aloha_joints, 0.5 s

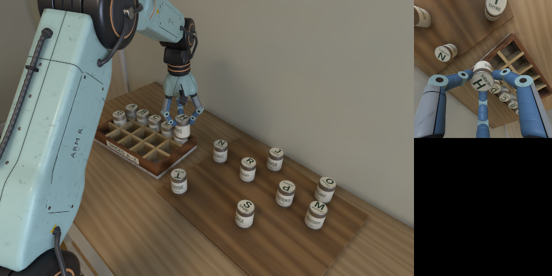R joints -21 35 81 -2 59 -85, 538 207 159, 1 0 -100, -30 96 -1, 38, tips 0 -28 146, 23 13 146, -22 13 146. Torso joints 317. Base. Camera -14 -304 678, 63 47 -62, 61 -79 1
[-0.372, 0.611, 1.420, -0.040, 1.033, -1.479, 0.26, 0.000, -0.028, 0.146, 0.023, 0.013, 0.146, -0.022, 0.013, 0.146, 0.317, 0.000, 0.000, 0.000]

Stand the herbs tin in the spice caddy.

[-0.561, 0.721, 1.226, -0.045, 1.125, -1.365, 0.16, 0.000, -0.013, 0.140, 0.003, 0.002, 0.136, -0.003, 0.001, 0.136, 0.317, 0.000, 0.000, 0.000]
